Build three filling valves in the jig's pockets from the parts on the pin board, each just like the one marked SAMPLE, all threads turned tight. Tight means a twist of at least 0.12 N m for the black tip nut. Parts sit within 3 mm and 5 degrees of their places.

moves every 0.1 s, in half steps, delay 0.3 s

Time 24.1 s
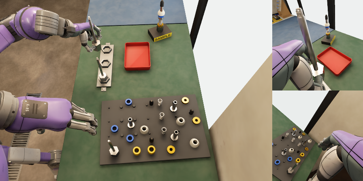C559 R456607291500600500599500517096t515488623i521606624m504606625r487607622e445587218 L453651396536593487466500406016t517475607i517433608m506455563r490458556e365637410

L477598530500484500500e471542485
L481594521500488500500e479552481
L490576512e487542484
L495550505502496502500e494524491
L498526500e499510496
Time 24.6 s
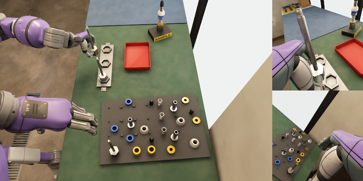C559 R456607291500600500599500517096t515488623i521606624m504606625r487607622e445587218 L444678409537593495489500401016t517475607i517433608m506455563r490458556e351641409

L500514500e500506498
L500504500
hold
hold
L508498497
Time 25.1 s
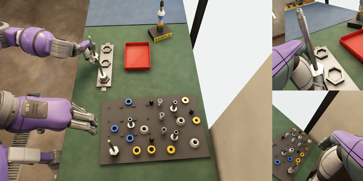C559 R456607291500600500599500517096t515488623i521606624m504606625r487607622e445587218 L443688411537593497492500400016t516475607i517433608m506455563r490458556e350644407

L518500497
L530500495500498498500
L535498494500496498500
L537498492
L533498492500498500500
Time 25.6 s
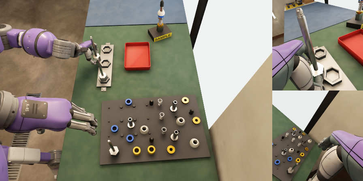C559 R456607291500600500599500517096t515488623i521606624m504606625r487607622e445587218 L446688410537593497492500400016t516475607i517433608m506455563r490458556e352646407

L524500496
L514500498
L506506499
L502512500
L500516500
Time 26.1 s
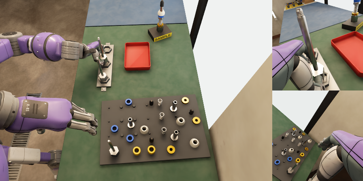C559 R456607291500600500599500517096t515488623i521606624m504606625r487607622e445587218 L454688409538593498494500400016t516475607i517433608m506455563r490458556e361653403

L500518500
L498518500
L498516500
hold
hold
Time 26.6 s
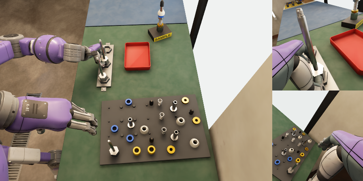C559 R456607291500600500599500517096t515488623i521606624m504606625r487607622e445587218 L454692409538593498494500400016t516475607i517433608m506455563r490458556e361655402

hold
L500500498500498500500t501496498i501505498
Lt501500500i500501500
Lt500501500i500499500
L500494500t500502500i500498500
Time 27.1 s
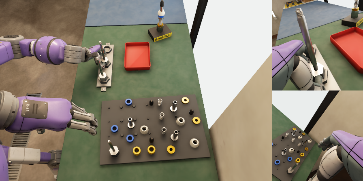C559 R456607291500600500599500517096t515488623i521606624m504606625r487607622e445587218 L454694409538593498494500400016t517475607i517433608m506455563r490458556e361656402

L500478500t499503500i500498500
L500456500t499503500i500498500e506478513
L500428500t499507500i499492499m500501504r500501504
L500408500t499505499i499493499m500502507r500502506
L500398500t500503499m500502507r500502506
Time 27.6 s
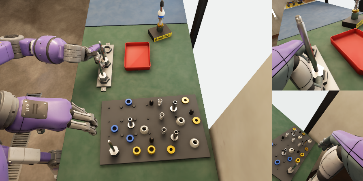C559 R456607291500600500599500517096t515488623i521606624m504606625r487607622e445587218 L454689409538593498495500400021t516479607i517430608m506455563r490458556e362654403

L500398500m500500506r500501506
L500420500m500499504
L501440496500504500500m500499503r500500503e517480507
L504452475500510500500e519482505
L506458450500518500500m500500501
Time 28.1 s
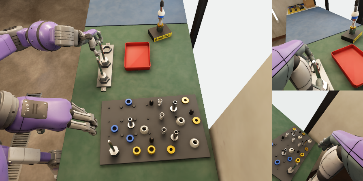C559 R456607291500600500599500517096t515488623i521606624m504606625r487607622e445587218 L454667409538593498495500400028t516483607i516423607m506457572r490460564e366648406

L511464423500526500500
L516474404500534500500e534492498
L517490396498538500500e532492497
L516502392498540502500
L516516392498540500500
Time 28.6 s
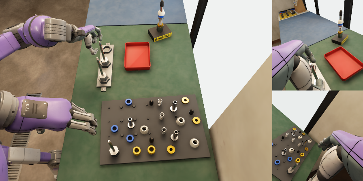C559 R456607291500600500599500517096t515488623i521606624m504606625r487607622e445587218 L456656396537593493480501402028t516483607i516423607m506456574r490460566e372645406

L516528392500538500500
L517536396500536500500
L517540396500538500500
L517544398498538500500e527530469
L516546400498536500500e525530469
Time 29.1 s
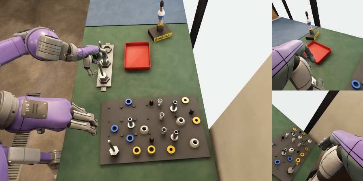C559 R456607291500600500599500517096t515488623i521606624m504606625r487607622e445587218 L460659368532593481448500415028t516483607i516423607m506456574r490460566e381649402

L516548400498534498500e525532465
L516546402500534498500
L516546402500536500500
L516548400500536500500
L516546404498534500500
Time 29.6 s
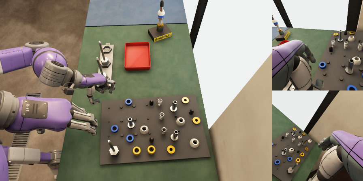C559 R456607291500600500599500517096t515488623i521606624m504606625r487607622e445587218 L464671341524593471423500436028t516483607i516423607m506456574r490460566e389658393

L515542410498532500500
L512530427500526500500
L507520448500518498500
L503510471500510498500
L502506488
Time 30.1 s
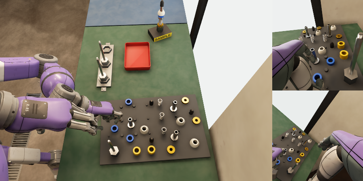C559 R456607291500600500599500517096t515488623i521606624m504606625r487607622e445587218 L468682315513593465407499463028t516483607i516423607m506456574r490460566e396666381

L501500494498502500500
hold
L500500500
hold
L502502498
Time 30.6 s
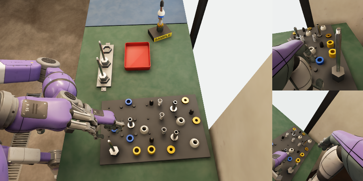C559 R456607291500600500599500517096t515488623i521606624m504606625r487607622e445587218 L468684309512593464405500469028t516483607i516423607m506456574r490460566e398668377

L505506483
L510512464500498500500
L514520449
L515524445502496500500
L511532458
L506534477
L502536489
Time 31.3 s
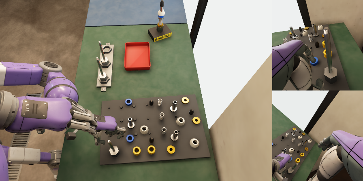C559 R456607291500600500599500517096t515488623i521606624m504606625r487607622e445587218 L470687303512593464405500468028t516483606i516423607m506456574r490460566e401670371

L502528498
L500516500
L498510500m500500502
hold
hold
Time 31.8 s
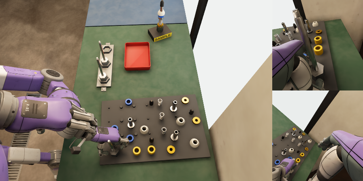C559 R456607291500600500599500517096t515488623i521606624m504606625r487607622e445587218 L472694297513593465406500467028t516483607i516423607m506457573r490460566e401673365

Lm499500504
hold
Lt501495500i501505500m500500503
hold
Li501505500
Lt500501500i500505500
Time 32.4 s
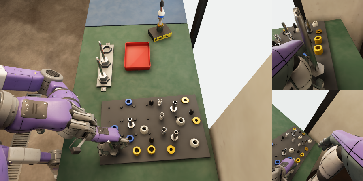C559 R456607291500600500599500517096t515488623i521606624m504606625r487607622e445587218 L472695297513593465406501467028t516483607i516423607m506457572r490460566e401673365

Lt499503500i500505500
Li500505500
Li501505500
Li501505500
Li500505500
